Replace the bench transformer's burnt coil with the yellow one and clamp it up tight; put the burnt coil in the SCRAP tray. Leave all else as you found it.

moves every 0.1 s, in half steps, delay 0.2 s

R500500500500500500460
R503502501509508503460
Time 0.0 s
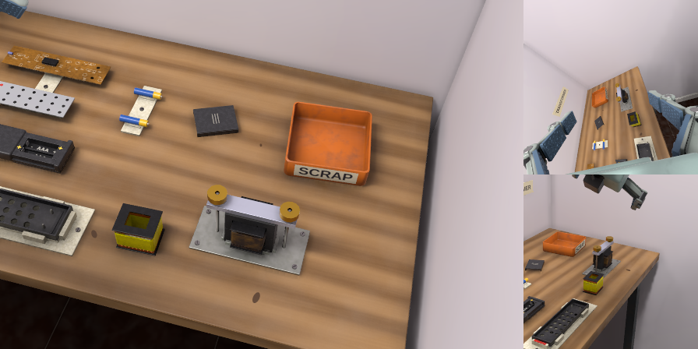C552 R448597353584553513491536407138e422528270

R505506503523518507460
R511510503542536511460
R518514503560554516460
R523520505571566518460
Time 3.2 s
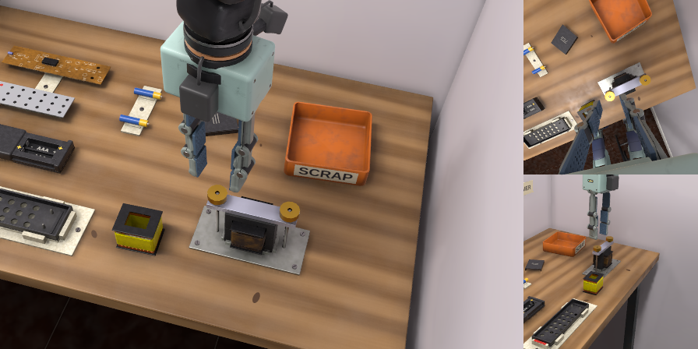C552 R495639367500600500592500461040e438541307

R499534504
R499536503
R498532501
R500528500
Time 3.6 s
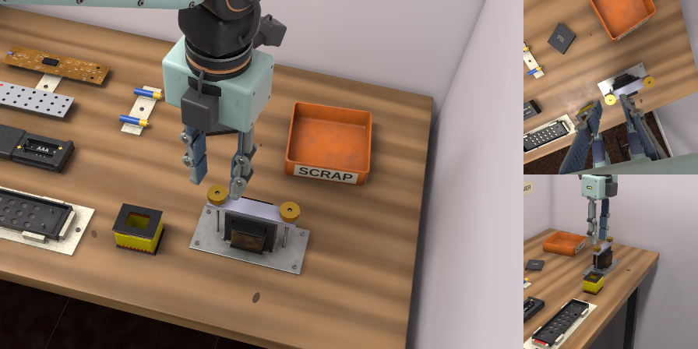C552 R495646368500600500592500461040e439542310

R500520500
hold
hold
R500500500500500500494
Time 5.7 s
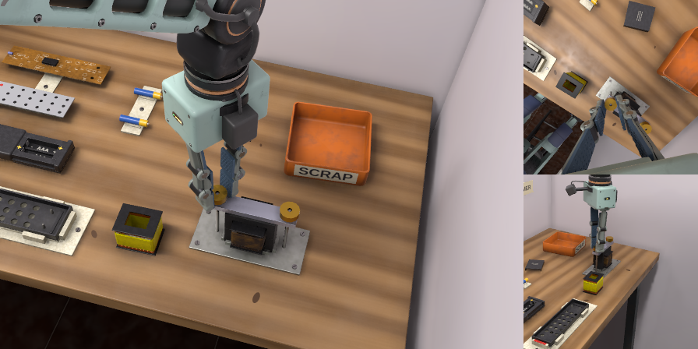C552 R495651368500600500562500578023e446542306

R500502500501388502500
R501502502499390503500
R501502502499390503500
R499502503501388502500
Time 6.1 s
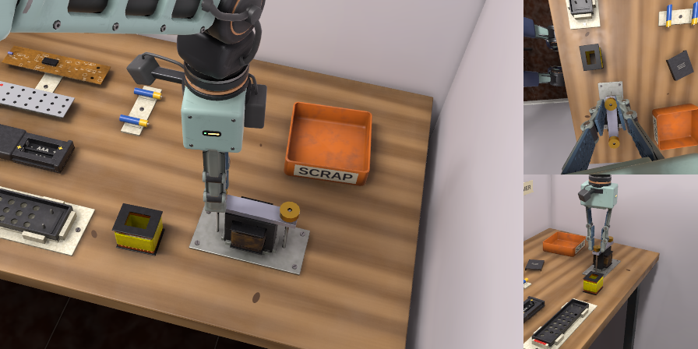C552 R495650368500600500493500600023e449541304

R499502503501388502500
R499502503501390502500
R499502503501390502500
R499502503503390501500
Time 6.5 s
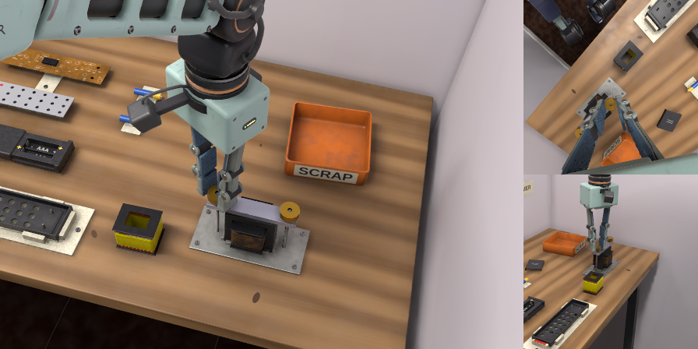C552 R495650368500600499415501552023e455541301

R499502503501388504500
R499502503501388504500
R497502503501390502500
R497502503501390502500
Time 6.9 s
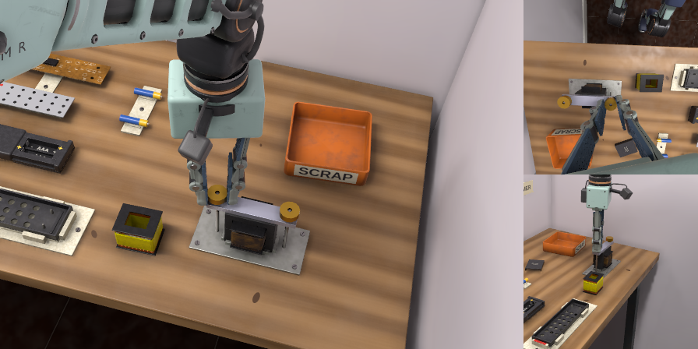C552 R495650368501600500404500471023e459542298

R497502503501388502500
R497500503501388502500
R497500503501390502500
R497500503501388502500
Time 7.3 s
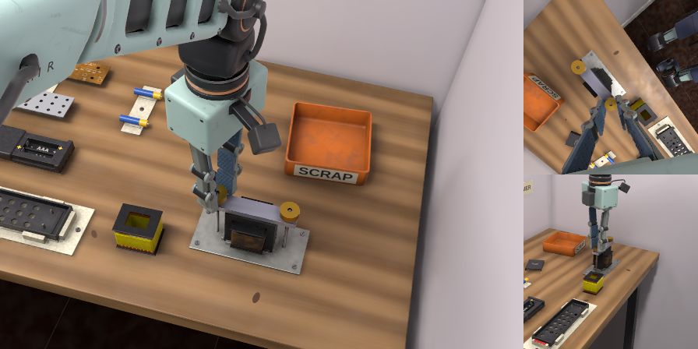C552 R495650368501600500449500414023e462542296

R497500503501396502500
R497500503501436502500
R497500503501478502500
hold
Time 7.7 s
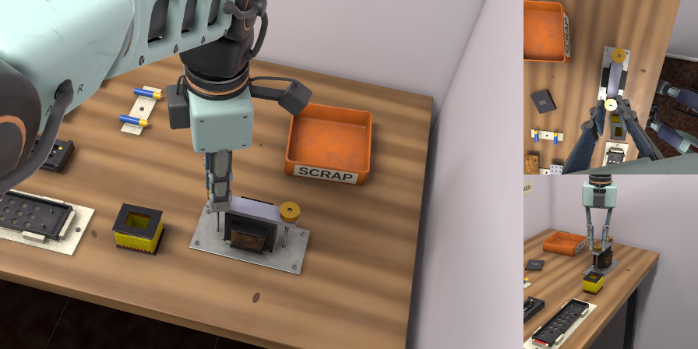C552 R495650368501600500528500404023e467543293

hold
R497500503501500502510
R497500503501500502508
hold
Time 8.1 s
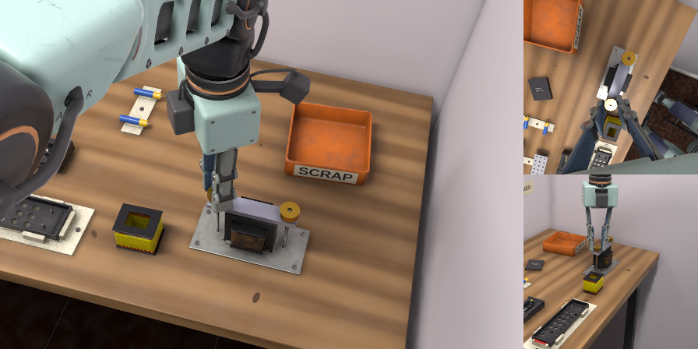C552 R495650368501600500538500408023e468544293

R500502500500502500500
R500502500500510500500
R499500498500548500500
R499500498500588500500
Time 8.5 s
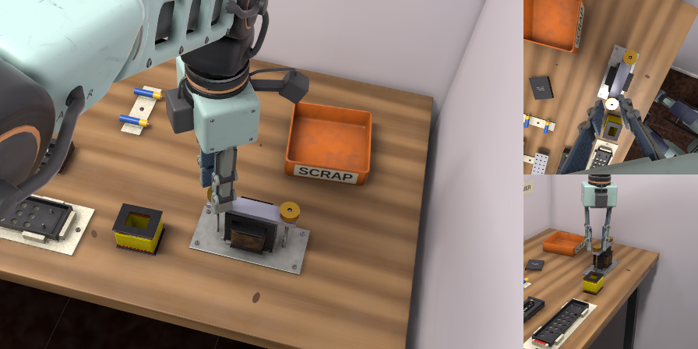C552 R495651368500600500537500407031e468544293

R500500500497608499500
R501500502497610499500
R500500500500612500500
R501500497500610500500
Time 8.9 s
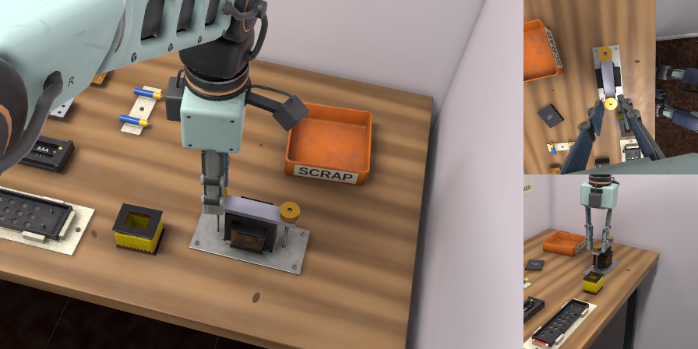C552 R495651368500600500483500401031e464543295

R502500499499610498500
R501500502499610498500
R498500501499612498500
R499500498500612500500
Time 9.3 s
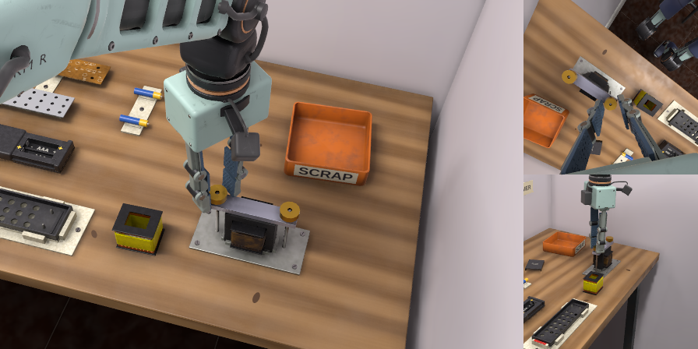C552 R495651368500600500415500447031e459542298

R500500500500612500500
R502500499497612499500
R500500500497610499500
R500500500500610500500
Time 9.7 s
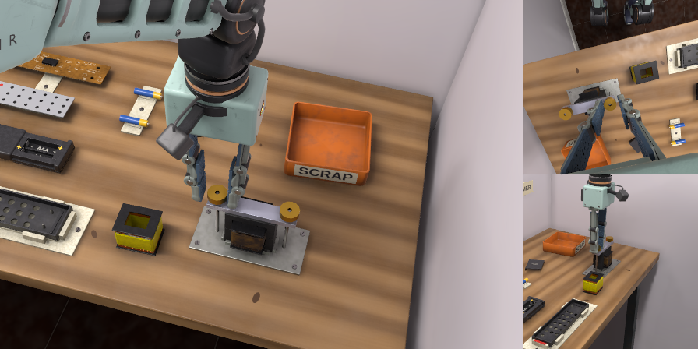C552 R495651368500600500404500529031e455541301

R500500500501610497500
R500500500499610498500
R500500500500610500500
R502500499500610500500
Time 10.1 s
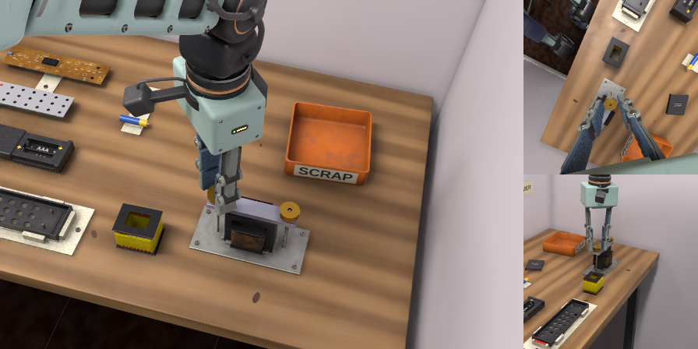C552 R495651368500600500458500591031e450541304

R499500498499610498500
R500500500499612498500
R500500500499612498500
R500500500499610498500
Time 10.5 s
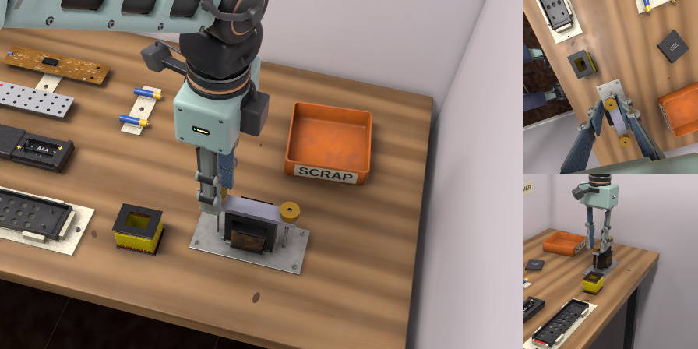C552 R495650368500600500540500592031e446542306

R500500500499610498500
R500500500500610500500e487504511
R500500500500610500500
R502500499499602498488
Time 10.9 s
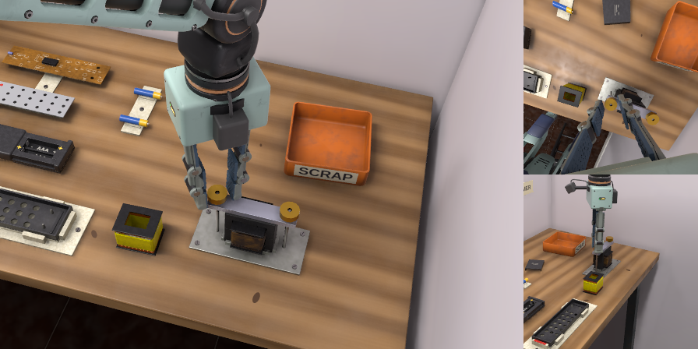C552 R495651368500600500595500530031e442543310

R502500499499564498500
R501500497500516500500
R501500497500456500500
R501500497500410500500
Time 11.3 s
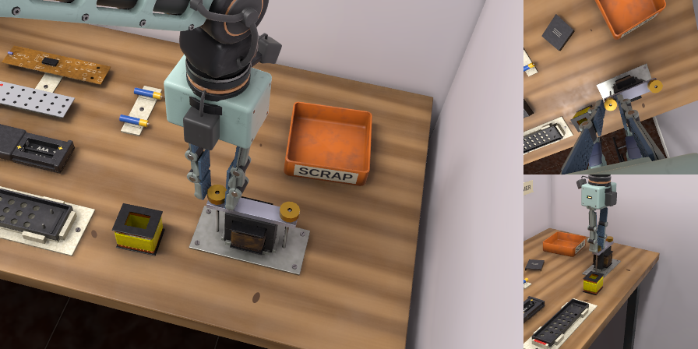C552 R495651368500600500592500462024e439544312

R501500497500390500493
R501500497501386502504
R501500497501388502500
R501500497500388500500
